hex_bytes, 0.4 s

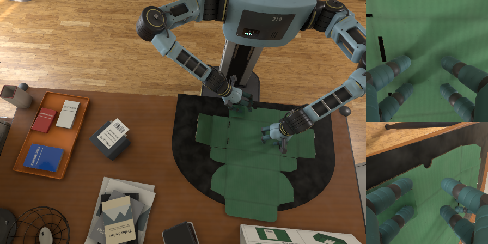R 260 931 410, 71 67 -21, 65 -74 -19, 30, tips 19 -23 131, 19 23 131, -19 23 131, -19 -24 131. L 357 953 270, -11 99 1, -98 -11 14, 33, tips 19 23 131, 19 -26 132, -19 -24 132, -19 23 131. Base. Camera 980, -2 94 34, 100 2 0

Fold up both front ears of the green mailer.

6C492F5DEBDF81E7B9BAD80080080080080080080080080080080F7FC81C5435A84358826E1B9480080080080083E7F880081B7F6800800800800800800
